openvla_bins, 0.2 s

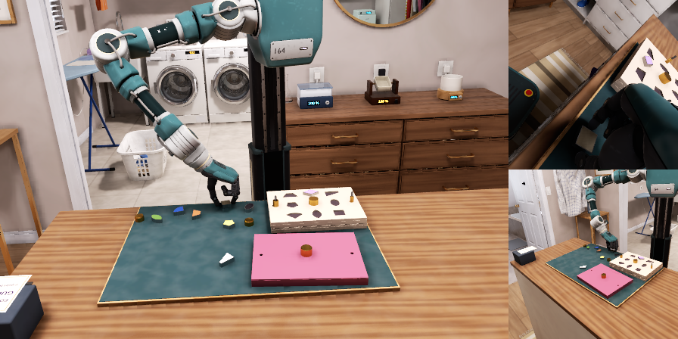R -81 89 1294, 4 92 39, 97 -13 21, 19, tips 15 22 125, 16 69 126, 6 43 74, -10 40 66, -21 39 60. Base. Camera 1495, -4 -92 -39

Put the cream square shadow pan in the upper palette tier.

128 129 128 128 128 128 31 128 131 128 128 125 128 128 128 128 128 128 128 128 128 128 128 128 128
